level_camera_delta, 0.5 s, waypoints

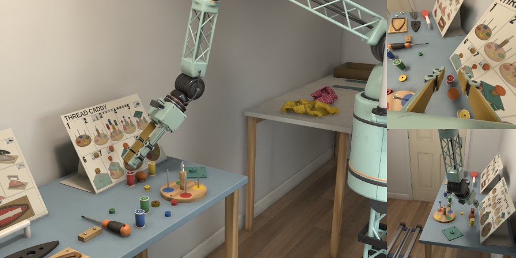R -226 609 1638, -62 71 -33, -48 0 88, 47. Base. Camera 713, 0 29 96, 100 1 0

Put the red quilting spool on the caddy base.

R495538498500500500500 B500500500
